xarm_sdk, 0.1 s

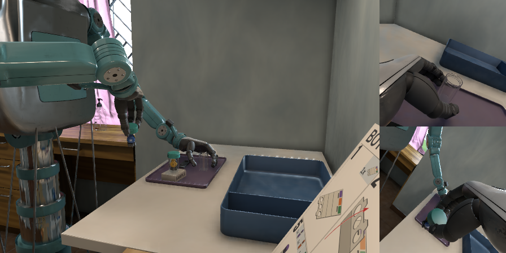R 390 -78 201, -11 29 -95, -9 95 30, 28, tips 17 24 124, 24 68 125, 6 66 125. L 500 225 30, 44 -77 -47, -87 -50 0, 53, tips 15 -13 124, 21 -80 125, 4 -80 126. Base. Camera 754 -732 326, -30 94 -17, 95 30 0
right.set_servo_cartesian([389.5, -78.1, 201.2, 162.3, -4.6, -172.9])
right.set_gripper_position(247)
right.move_thumb(16.5, 23.9, 124.0)
right.move_index(24.2, 67.7, 125.3)
right.move_middle(5.7, 65.8, 125.3)
left.set_servo_cartesian([499.8, 225.5, 29.8, 179.7, -62.2, -59.8])
left.set_gripper_position(465)
left.move_thumb(14.9, -12.8, 124.3)
left.move_index(20.9, -80.2, 125.4)
left.move_middle(4.3, -80.4, 125.8)
base.move(0.0, 0.0, 0.0)

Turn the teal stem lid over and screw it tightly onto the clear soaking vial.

right.set_servo_cartesian([389.5, -77.7, 201.5, 162.2, -4.6, -172.9])
right.set_gripper_position(118)
right.move_thumb(18.8, 55.9, 112.0)
right.move_index(21.5, 49.9, 119.2)
right.move_middle(5.6, 50.0, 119.0)
left.set_servo_cartesian([499.8, 225.7, 29.8, 179.7, -62.2, -59.8])
left.set_gripper_position(374)
left.move_thumb(14.9, -18.8, 124.3)
left.move_index(20.9, -75.2, 125.4)
left.move_middle(4.4, -74.4, 124.8)
